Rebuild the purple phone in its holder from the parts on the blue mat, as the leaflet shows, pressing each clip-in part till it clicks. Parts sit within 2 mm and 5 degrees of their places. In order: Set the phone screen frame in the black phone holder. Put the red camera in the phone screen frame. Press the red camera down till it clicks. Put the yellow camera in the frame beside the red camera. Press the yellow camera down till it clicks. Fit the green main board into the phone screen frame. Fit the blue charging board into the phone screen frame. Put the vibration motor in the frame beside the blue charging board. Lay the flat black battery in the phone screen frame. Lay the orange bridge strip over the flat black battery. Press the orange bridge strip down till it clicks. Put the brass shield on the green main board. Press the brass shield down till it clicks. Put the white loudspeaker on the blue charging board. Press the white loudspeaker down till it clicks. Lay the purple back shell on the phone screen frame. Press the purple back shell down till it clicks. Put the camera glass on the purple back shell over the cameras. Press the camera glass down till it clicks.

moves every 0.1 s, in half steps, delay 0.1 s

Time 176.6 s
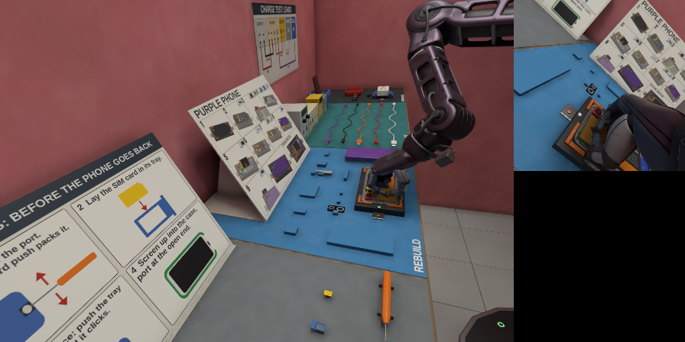C527 R563594387499600500409499541001t514526589i516542590m506536562r492534556l482533550e600511431

R502528501t500504501
Rt500504501
R500526500t500504502
R502512499
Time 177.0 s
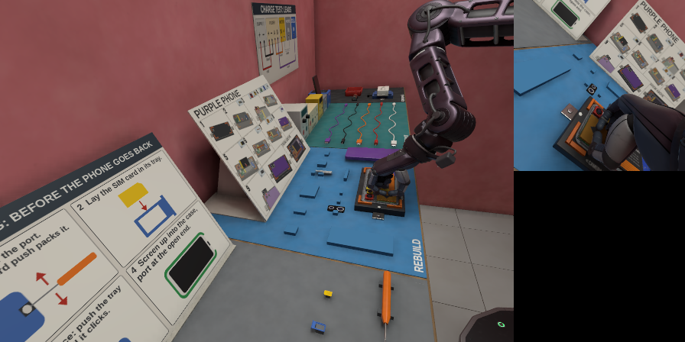C527 R563594387498600499409498541000t514527589i516542589m506536562r492534556l482533550e600511431

R502498499t500504502
R500488500t501504501
R500482500t500505500i499501501
R503484497t500505500
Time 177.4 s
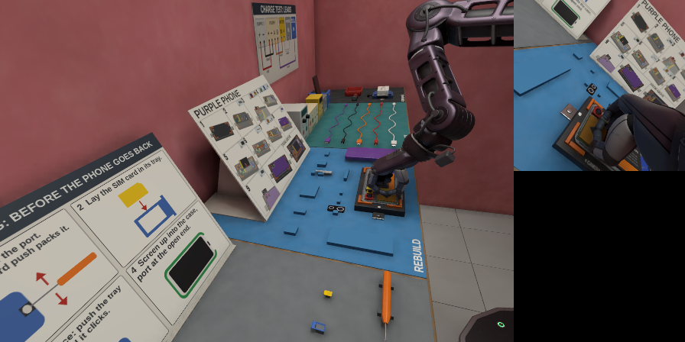C527 R563594388500600500409500541000t514531591i516542592m506536562r492534556l482533550e600510431

Rt500505500i500501500
Rt501506496i501493495r500500499l501500499
Rt503514490i504484488m500500498r500500497l501500498
Rt504520483i505478481m500500497
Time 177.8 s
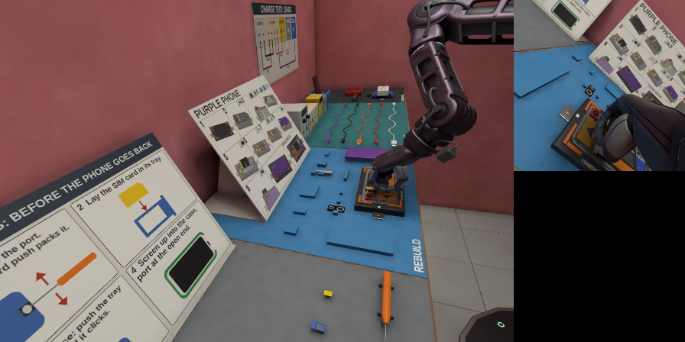C527 R563592388500600500409500541000t514535590i517543592m506536562r492534555l482533550e600509431

R498496506498500501500t504518487i503482484
R494492515493500502500t501503498i500498497m499500500r500500501
R486492529488500505500t499480504i497522503m500500502l500500501
R480492540488500507500t499473504i497531503m500500502
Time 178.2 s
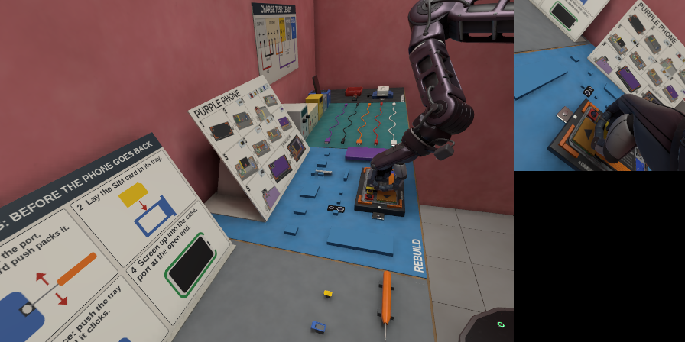C527 R563591389499600498409500541000t514535590i516542591m506536560r492534553l483533548e601506432

R475494553485500508500t499475503i497527502m500500502r500500502l500500501
R471494560483498508500t499485500l500500501
R468496564483498508500
R467498566483500508500
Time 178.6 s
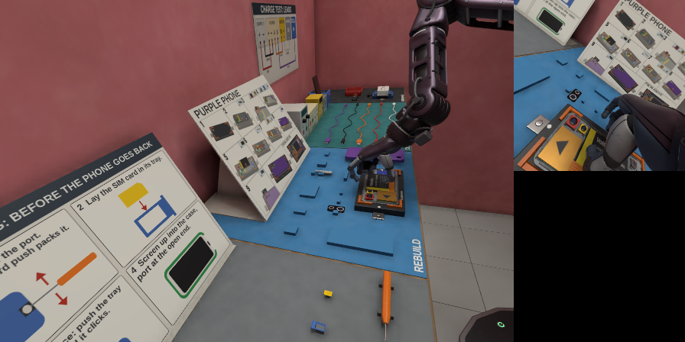C527 R557590399494599487409500541032t513509594i513571594m505536562r492534555l482533550e606497433

R467500567483500508500t500500499i500499500
R467500566483500508500i500499500
R467502566483498508500
R468504564483498508500
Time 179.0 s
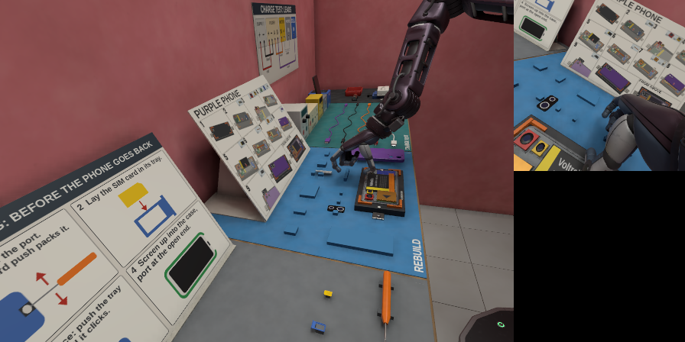C527 R550590412489596475409500540034t512507593i513572594m505536562r492534556l482533550e611494435

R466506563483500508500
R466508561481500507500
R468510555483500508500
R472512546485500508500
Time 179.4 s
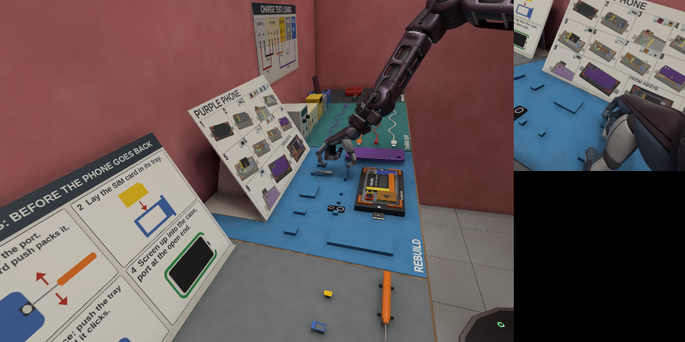C527 R543591425484592463408500539034t513507593i513572594m505536562r492534556l482533550e616502440

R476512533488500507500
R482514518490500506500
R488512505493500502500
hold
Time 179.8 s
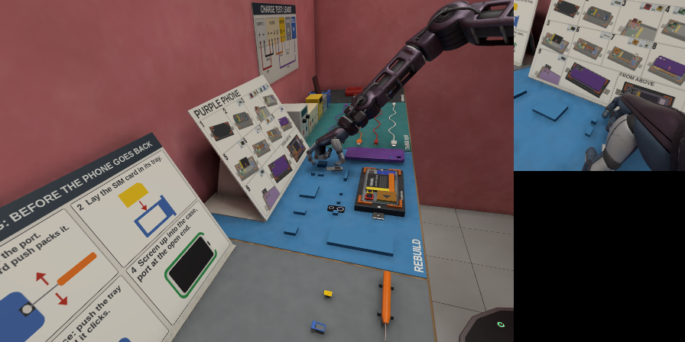C527 R538594433480587454408500539034t513507593i513572594m505536562r492534556l482533550e620515442

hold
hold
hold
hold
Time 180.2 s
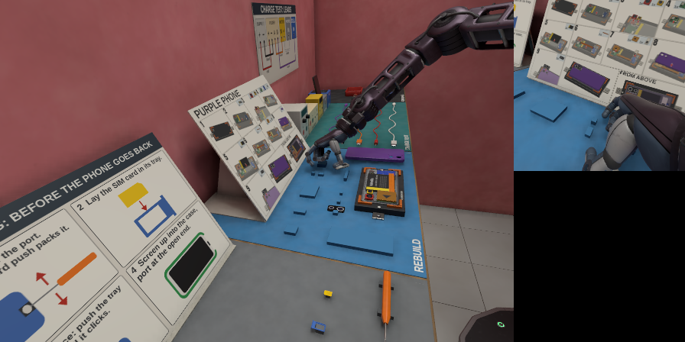C527 R538595433481586454408500539034t513507593i513572594m505536562r492534556l482533550e620515442

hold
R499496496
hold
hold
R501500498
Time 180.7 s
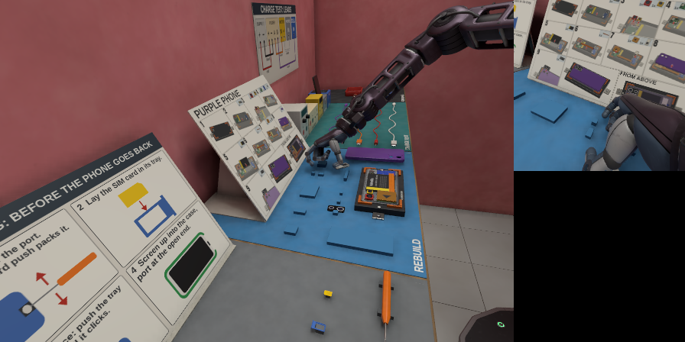C527 R537594432480586454408500539034t513507593i513572594m505536562r492534556l482533550e620515442

hold
R502498499502498501500
R506494502509488498500
R513490506516474494500
R523490508525460492500
R533490509533450493500
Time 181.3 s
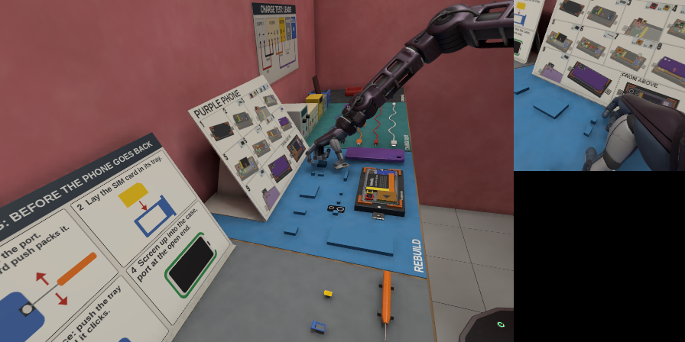C527 R539594433486589457405500531034t513507593i513572594m505536562r492534556l482533550e619513442

R539494509537446496500
R543498510537444500500
R543502510536446504500
R540506507534448505500
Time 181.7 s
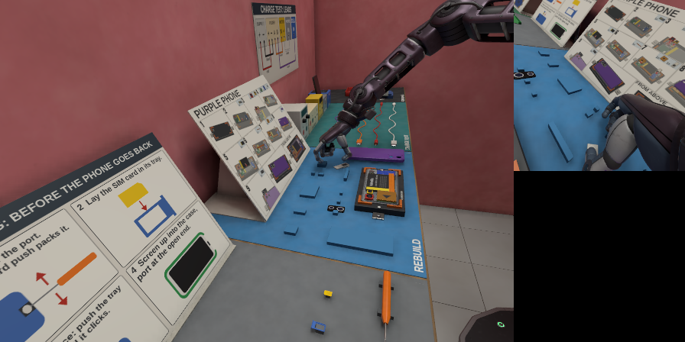C527 R547593437501598481400499490034t513507592i513572594m505536562r492534556l482533550e623509443

R530510504528456504500
R518512501522466504500
R509508498513482504500
hold
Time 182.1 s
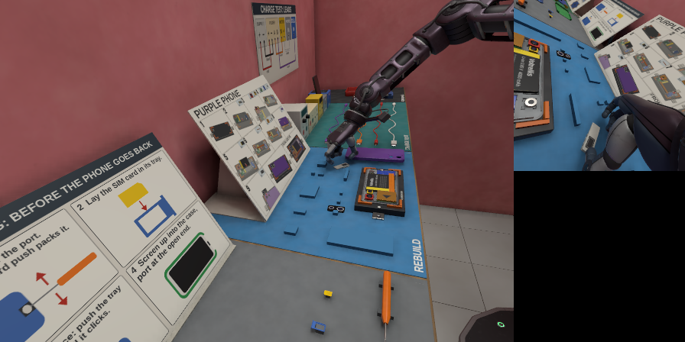C527 R553595439500600498407500465034t513507592i513572594m505536562r492534556l482533550e625510444

hold
R499498498500500500500
hold
hold
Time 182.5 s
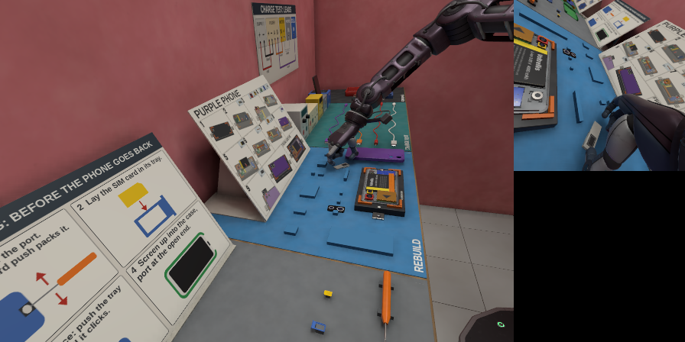C527 R553596439500600500408500462034t513507592i513572594m505536562r492534556l482533550e625510444

R501508498
R499518496
R497520495
R499516498
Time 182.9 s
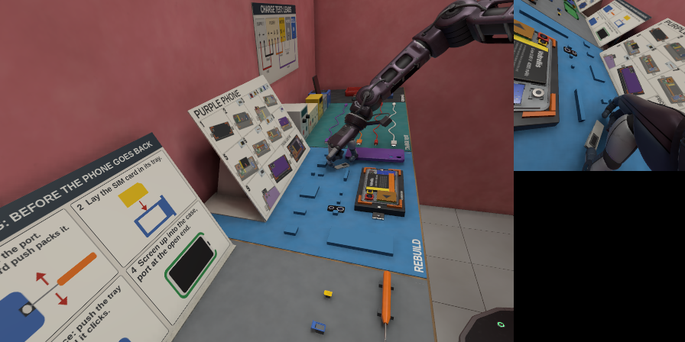C527 R553598439500600500408500462034t513507593i513572594m505536562r492534556l482533550e625511444

R501508498
hold
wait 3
Rt500506498i500495498
hold
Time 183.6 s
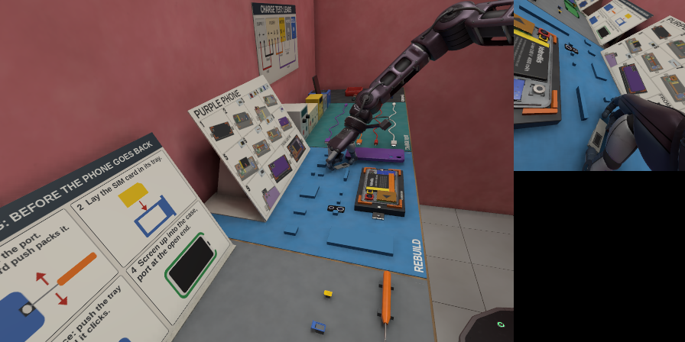C527 R553600439500600500408500462034t513507592i513572594m505536562r492534556l482533550e624513444

Rt501505498
Rt501506499i501495499
Ri501495500
Rt500501500i500499500
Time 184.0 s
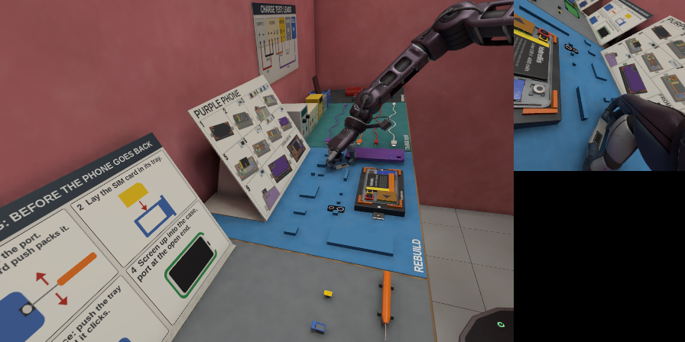C527 R553600439500600500408500462025t513513590i513566592m505536562r492534556l482533550e624513444

Rt500503500i500496499m500500498r499500498l500500499
Rm500500497l500500498
R501496498t500504499i501495498r500500497
R501490498m500500497l501500498
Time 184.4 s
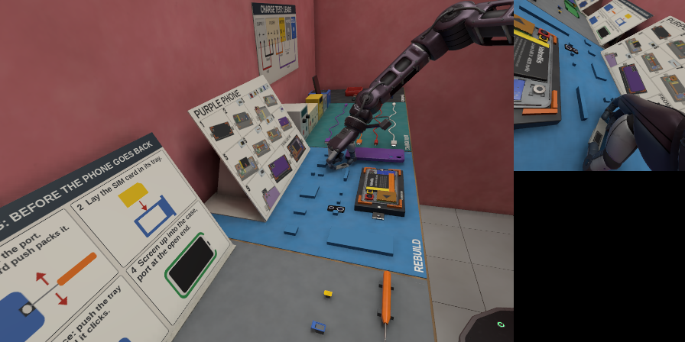C527 R553599439500600500408500462025t513513591i513566592m505536560r491534554l482533549e624513444

R501480498t500505499m500500497r500500498l501500498
R501472498i500495499r500500498
R501474496m500500497r500500498l500500498
R499486496498500499500
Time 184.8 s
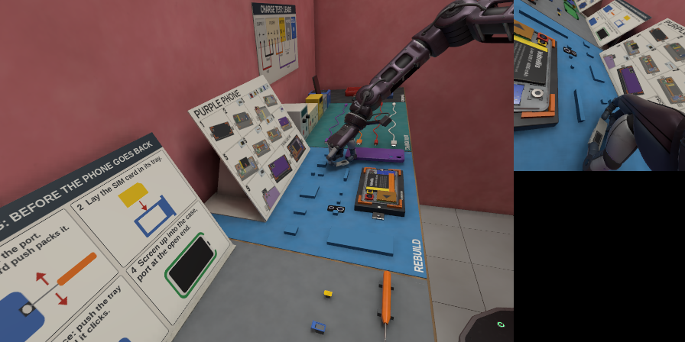C527 R553596439500600500408500462026t513513591i513566591m505536557r492534552l483533547e625509444

R499494498r500500498l500500498
Rm500501499r500501498l500501499
hold
R504498495500502500500
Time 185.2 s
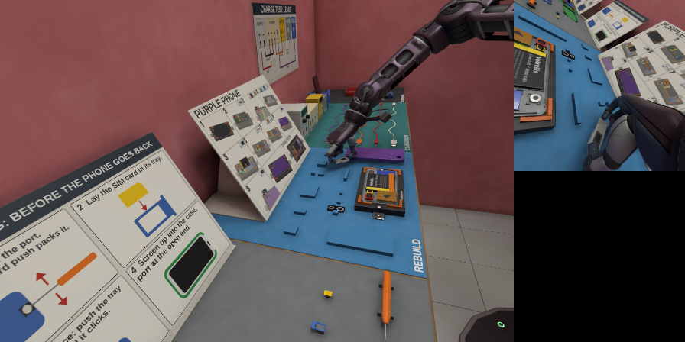C527 R553595439500600499408500462026t513513591i513566591m505537555r492534550l482533545e625509444

R511488484502518499500
R521478471502534499500
R529478456500542500500r499501499l500501499
R534486447499542502500
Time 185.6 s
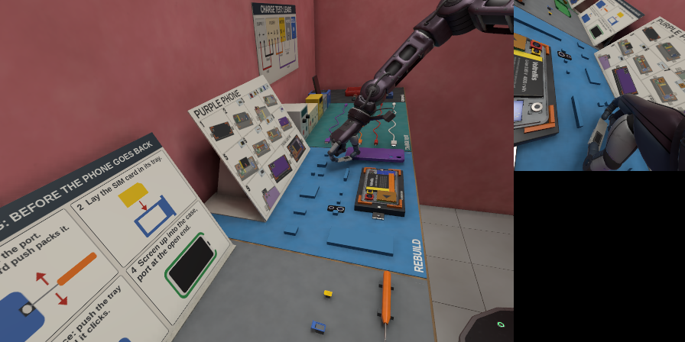C527 R555593436500600500404501473026t513513591i513566591m505537555r492534549l482534545e624502443

R538492446500544500500
R545498438500550500500e449450459
R551502429500560500500e455474467
R551508437502558499500
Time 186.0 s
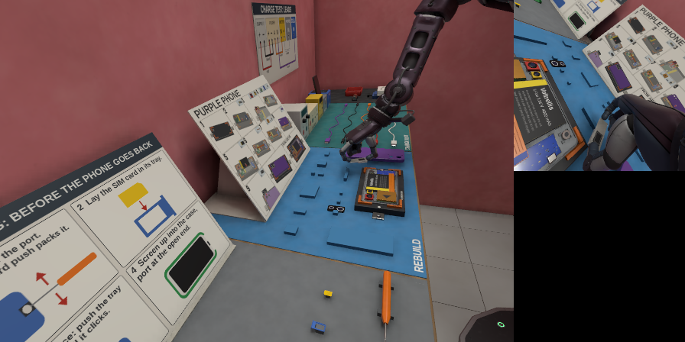C527 R562590425499600499400499505026t513513591i513566591m505537555r491535548l482535544e614487435

R540512453503550497500
R522510473501530498500
R510506488
R503502497500502500500
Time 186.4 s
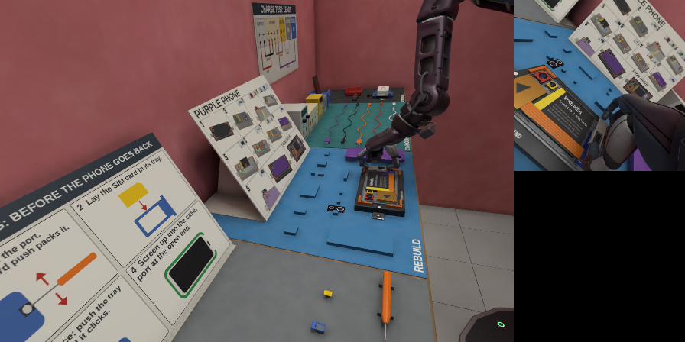C527 R570592415500600500408500538026t513513591i513566591m505537555r491535548l482535544e608489432

hold
hold
R500502500500502500500
R499506502
R499506502
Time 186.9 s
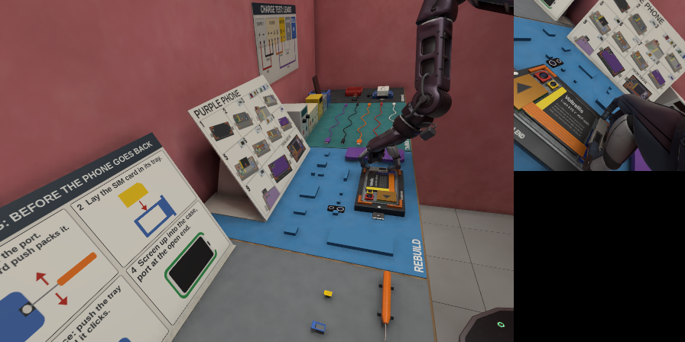C527 R570593415500600500408500539026t513513591i513566591m505537555r491535548l482535544e608489432

R500504500
hold
hold
hold
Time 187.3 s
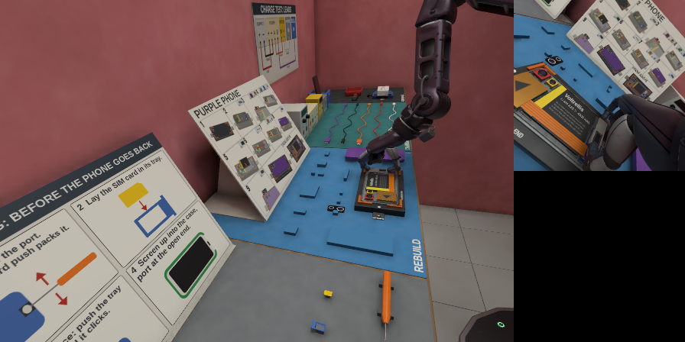C527 R570594416500600500408500539026t513513591i513566591m505537555r491535548l482535544e608490432

Rt500503500i500498500
Rt499500500i500500501
Rt499498500i500502500
Rt500496501i500504500
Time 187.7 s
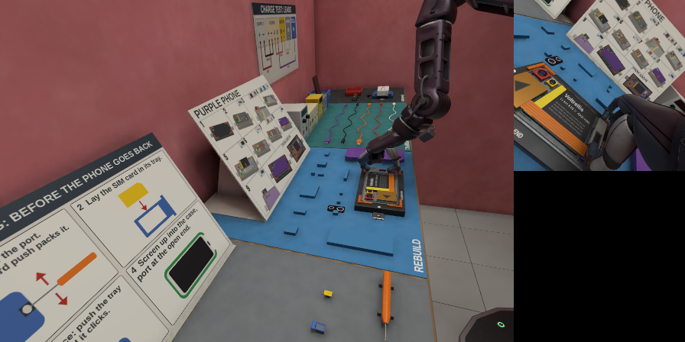C527 R570594416500600500408500539026t513513591i513565592m505537555r491535548l482535544e608490432

hold
Rm500499503r500500502l500499502
Rt500499500m500499504r500500503l500499503
hold
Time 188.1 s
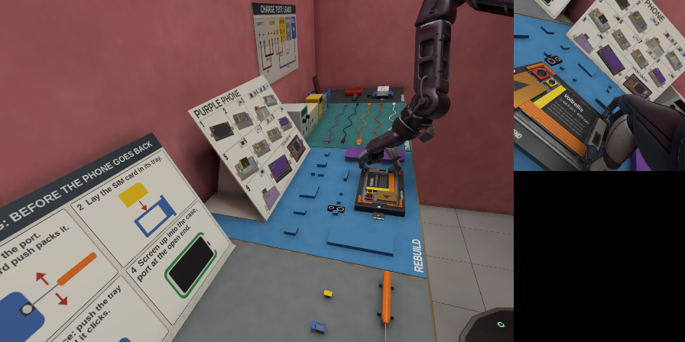C527 R570594416500600500408500539031t513509592i513569592m505537556r491535549l482534545e608490432

Rm500500502l501499502
Rr500500501
R501490498r500499501
R501470496
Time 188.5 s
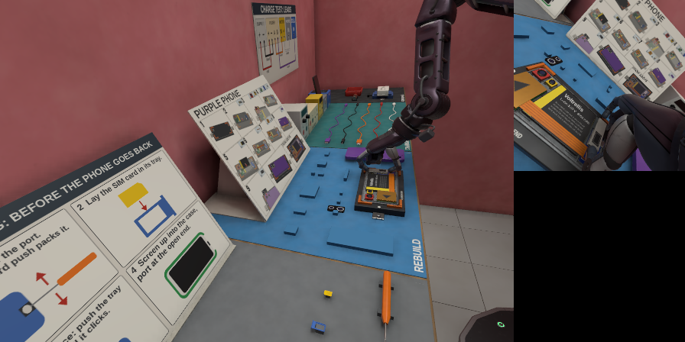C527 R570593416500600500408500539032t513509592i513569592m505537559r491535552l482533547e608489432

R501464496m500500501r500500501l500500501
Rm500500502r500500502
R501494498m500500503l500500501
Rl500500501
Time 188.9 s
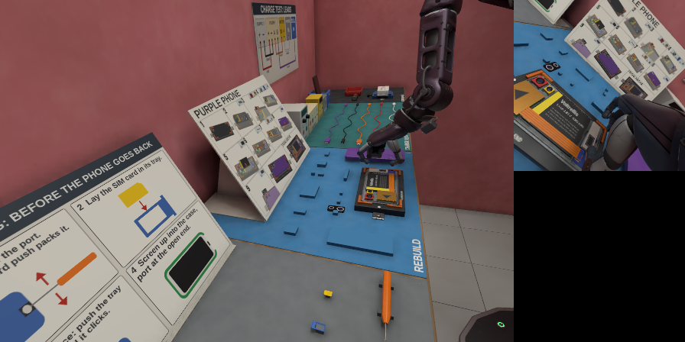C527 R570589415500600500408500539032t513509592i513569592m505536560r491534553l482533548e610485431

Rr500500501l500500501
Ri500501500r500500501
Rt512507503i500507502m500500505r500500502
Rt533522502i501525504m499509526r500499514l501498504
Rt544540492i503541496m498544543r498520540l498505524
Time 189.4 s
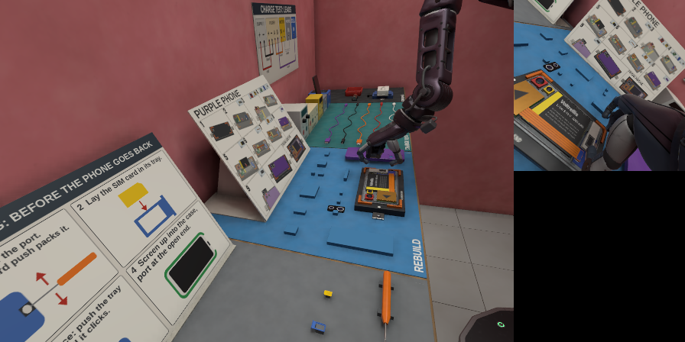C527 R570589415500600500408500539032t515510592i513571592m505536563r491534555l482533549e610485431

Rt535554478i507538491m498581525r493563540l490535538
Rt508557470i507525487m500583497r494582516l482564522
Rt493542474i506511491r496569487l485564499
Rt487523485i503504496m501511493r500527487l495535488
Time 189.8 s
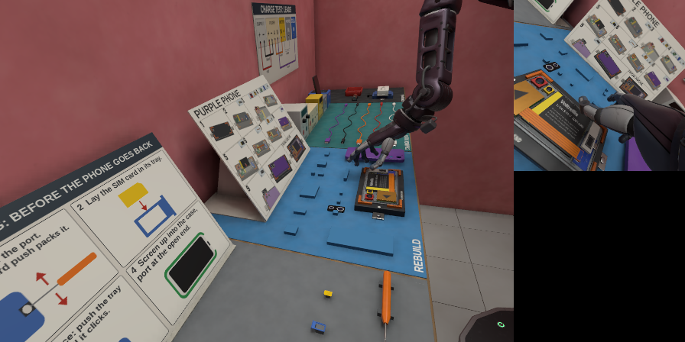C527 R570589415500600500408500539034t561571571i520617585m503619595r485601597l467577588e610485431

Rt491506498i499492508m500494504r500507495l500507495
Rt494489509i493468522m499462516r501480512l501494504
Rt489476512i493441524m500427500r503443511l506467510
Rt480465507i495437514m501424470r506422482l513441492
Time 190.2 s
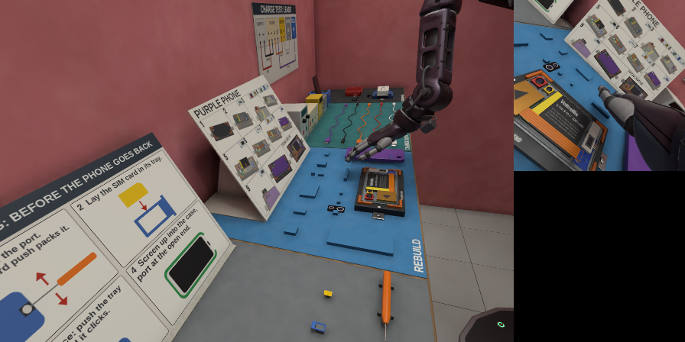C527 R570589415500600500408500539016t549583566i519609592m504613598r486613590l466595579e610485431

Rt472463496i499451502m502452460r505439460l513445473
Rt480476494i501475497m501484470r503473459l515471464
Rt488486495i501491498l507494478
Rt495495498i500496499m500499495l501499491
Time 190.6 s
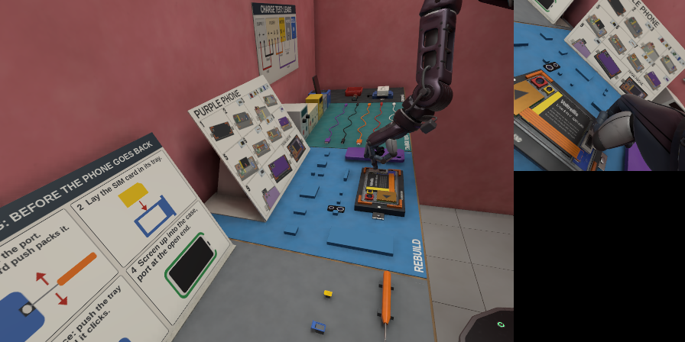C527 R570589415500600500408500539000t523543570i514545606m505538567r491534563l481533560e610485431

R500500500499500502500r500500498l500500497
R502500501503500511500t499498499i500497499
R504500501509500519500t499499500l500500499
R506500500511500526500t499499500
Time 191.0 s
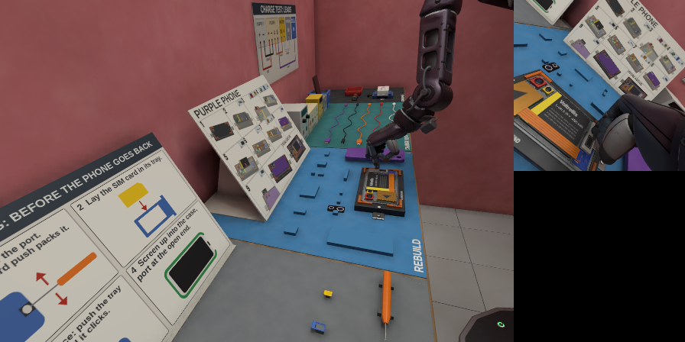C527 R570589416496600501408495539000t518538567i514541605m505537562r491534556l481532550e610487432

R506500500513500529500
R506500500513500529500
R504502499513502529500
R505502497511502526500
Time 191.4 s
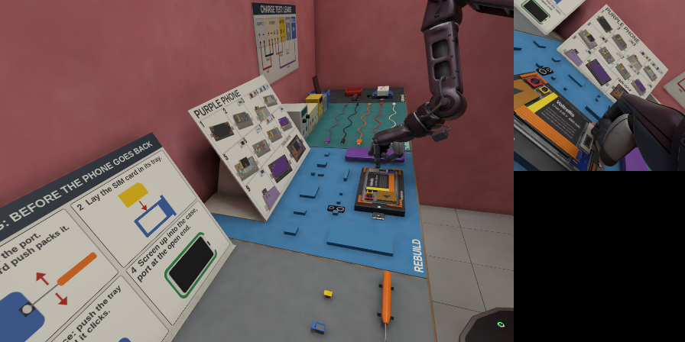C527 R571589417479597509410477538000t518537568i514540605m505537562r491534556l481532550e610492434

R504504499510500524500
R502506499506500514500
R501508498
R498512499e501514504
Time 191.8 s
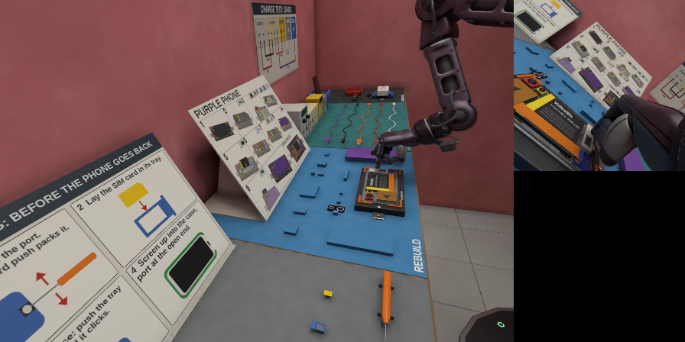C527 R571589417464592515416461537000t518537568i514540605m505537562r491534556l481532550e607500434

R496516501
R494518500
R496520501
R494524500
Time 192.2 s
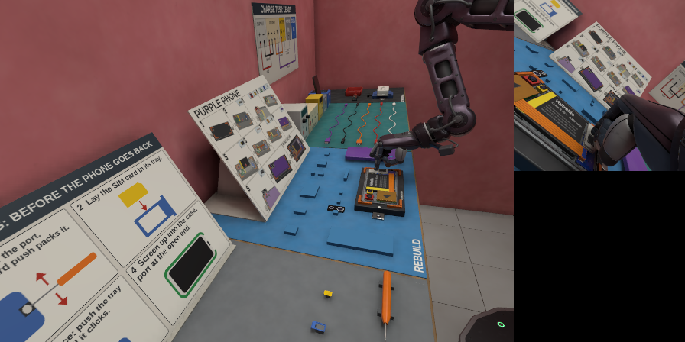C527 R570591417463592516416460537000t518537568i514541605m505537562r491534556l481532550e606503435

R493526502
hold
R498522501i501496499
R502510499i501495499
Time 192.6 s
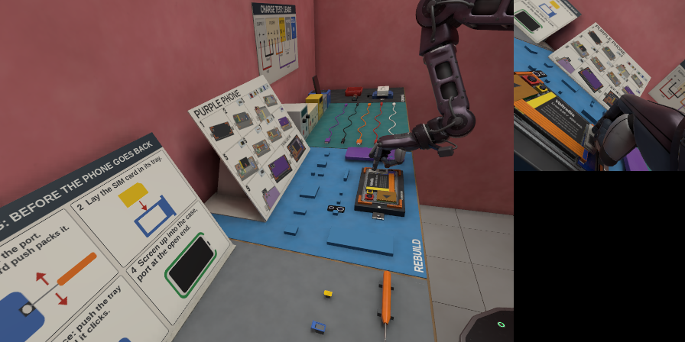C527 R570591417462591516417459537000t518537568i514543606m505537562r491534556l481532550e606503435

R507496496i501494498
R505488497498500491500
R503482497496500486500
R501478496490500476500i501495498
